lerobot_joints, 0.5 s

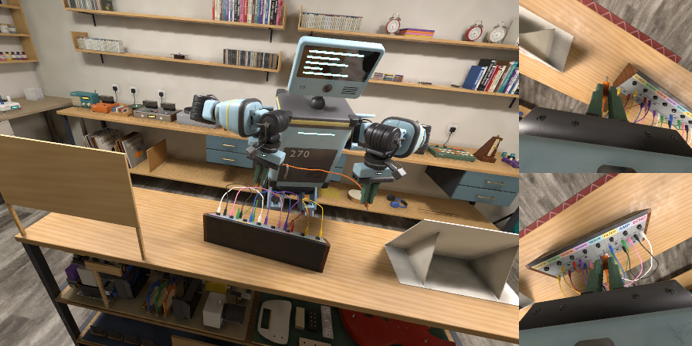R joints 137 48 -105 103 109 -101 -98, 447 -279 316, -5 -13 -99, -49 -86 14, 11. L joints 123 11 -90 69 100 -101 -121, 543 59 315, 3 8 -100, 1 -100 -8, 11. Torso joints 476. Base. Camera 1142 -368 719, -88 11 -47, 8 99 8
{"right_j1.pos": 137.2, "right_j2.pos": 47.9, "right_j3.pos": -105.0, "right_j4.pos": 102.8, "right_j5.pos": 109.2, "right_j6.pos": -101.0, "right_j7.pos": -98.0, "right_grip.pos": 10, "left_j1.pos": 123.0, "left_j2.pos": 11.2, "left_j3.pos": -89.8, "left_j4.pos": 69.1, "left_j5.pos": 99.7, "left_j6.pos": -101.4, "left_j7.pos": -121.1, "left_grip.pos": 10, "t1.pos": 476.4, "forward.pos": 0.0, "left.pos": 0.0, "turn_left.pos": 0.0}

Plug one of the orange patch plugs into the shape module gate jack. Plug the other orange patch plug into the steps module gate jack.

{"right_j1.pos": 128.9, "right_j2.pos": 50.3, "right_j3.pos": -103.8, "right_j4.pos": 113.8, "right_j5.pos": 111.3, "right_j6.pos": -91.5, "right_j7.pos": -103.9, "right_grip.pos": 0, "left_j1.pos": 115.8, "left_j2.pos": 12.0, "left_j3.pos": -88.0, "left_j4.pos": 91.2, "left_j5.pos": 105.6, "left_j6.pos": -96.7, "left_j7.pos": -108.3, "left_grip.pos": 0, "t1.pos": 476.1, "forward.pos": 0.1, "left.pos": 0.0, "turn_left.pos": 0.0}
